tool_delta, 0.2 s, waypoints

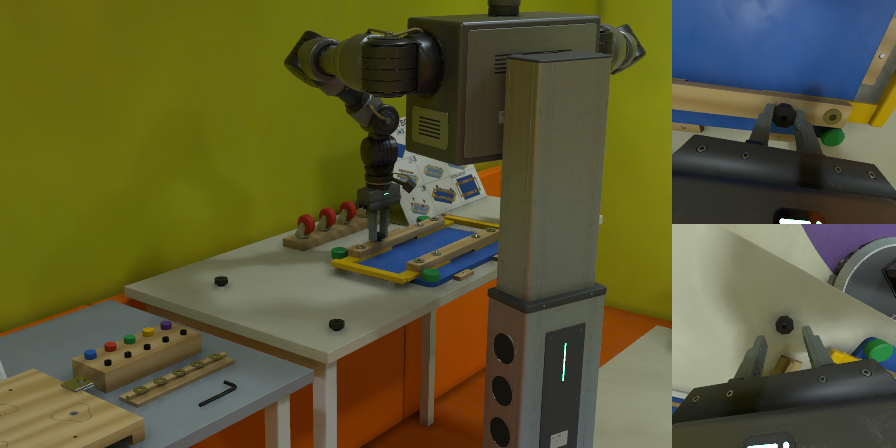R 531 661 2470, 0 100 0, -3 0 -100, 50. L 102 668 2242, 0 100 0, -70 0 -71, 29. Base. Camera 727, 0 28 96, 100 0 0

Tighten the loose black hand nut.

R500500500 L500500500500500451513 B500500500
